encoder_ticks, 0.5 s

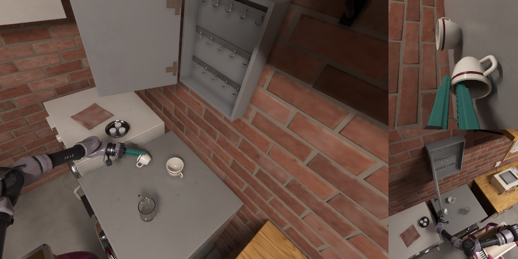R joints -83 91 -55 63 -37 67 11, 783 371 59, 78 -56 -25, -19 17 -97, 9. Camera 526 -192 903, 51 47 -72, 75 -65 11
1098,3081,1420,2768,1627,2812,2172,9

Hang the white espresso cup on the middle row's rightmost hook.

1085,3052,1413,2804,1619,2794,2166,0
